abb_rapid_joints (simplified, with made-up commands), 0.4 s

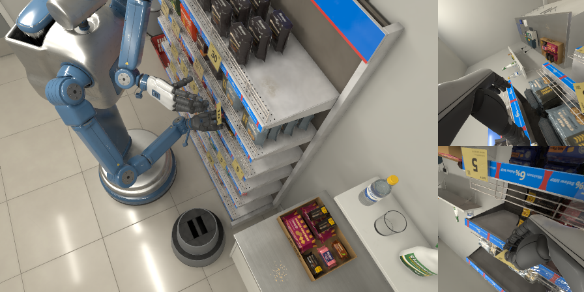R joints 29 20 -79 96 -96 -74 -42, 646 3 1177, 40 -23 89, 84 49 -25, 0, tips 21 58 175, 34 75 177, 9 75 177, -14 61 79, -31 59 72. L joints 151 -9 -116 127 63 -89 62, 573 -77 1482, 73 65 -20, -67 74 -5, 136, tips 21 16 175, 30 -148 177, 6 -149 178, -18 -150 173, -40 -147 146. Torso joints 576. Camera 881 -805 2550, -12 44 -89, 94 33 4
T_ROB_R: MoveAbsJ [28.6,20.4,-78.7,96.2,-96.3,-74.2,-42.2], v10, fine, tool0;
T_ROB_R: g_MoveTo 0.0;
T_ROB_R: Set_thumb [20.7,58.2,175.5];
T_ROB_R: Set_index [33.6,74.6,177.0];
T_ROB_R: Set_middle [8.7,75.2,177.1];
T_ROB_R: Set_ring [-14.2,61.0,79.4];
T_ROB_R: Set_little [-31.4,59.5,72.3];
T_ROB_L: MoveAbsJ [151.4,-8.9,-115.5,127.0,63.5,-89.4,61.5], v10, fine, tool0;
T_ROB_L: g_MoveTo 136.3;
T_ROB_L: Set_thumb [21.4,15.5,175.3];
T_ROB_L: Set_index [29.9,-148.5,177.0];
T_ROB_L: Set_middle [5.7,-149.0,177.9];
T_ROB_L: Set_ring [-17.8,-149.9,172.6];
T_ROB_L: Set_little [-39.9,-147.0,145.9];
Set_torso [575.7];

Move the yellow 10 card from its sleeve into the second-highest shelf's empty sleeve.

T_ROB_R: MoveAbsJ [28.4,20.0,-78.8,96.1,-96.5,-74.3,-42.5], v20, fine, tool0;
T_ROB_R: Set_thumb [20.7,73.3,169.7];
T_ROB_R: Set_index [31.1,66.7,173.7];
T_ROB_R: Set_middle [8.0,68.1,173.5];
T_ROB_R: Set_ring [-14.4,61.3,79.0];
T_ROB_R: Set_little [-30.9,59.4,72.4];
